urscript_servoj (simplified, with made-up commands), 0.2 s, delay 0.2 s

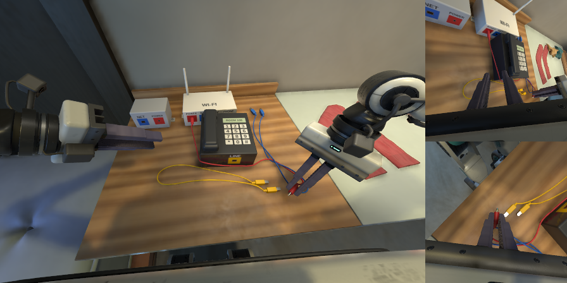R joints 107 74 -105 132 -70 82 -72, 287 -234 50, -17 23 -96, 79 61 0, 11. L joints 119 80 -114 141 93 -39 -108, 395 128 144, 42 -64 -64, 0 -71 71, 29. Torso joints 259. Base. Head -4 50. Camera 147 -5 423, 64 -5 -77, -7 -100 0
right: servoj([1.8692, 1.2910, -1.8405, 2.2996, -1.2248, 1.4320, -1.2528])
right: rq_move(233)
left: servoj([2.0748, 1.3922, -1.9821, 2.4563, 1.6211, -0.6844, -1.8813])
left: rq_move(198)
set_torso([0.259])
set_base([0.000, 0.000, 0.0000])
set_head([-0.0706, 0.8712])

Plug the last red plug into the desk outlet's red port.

right: servoj([1.9525, 1.3167, -1.7579, 2.3582, -1.1410, 1.4423, -0.8841])
right: rq_move(255)
left: servoj([2.0749, 1.3918, -1.9818, 2.4567, 1.6205, -0.6848, -1.8799])
set_base([0.000, 0.000, 0.0001])
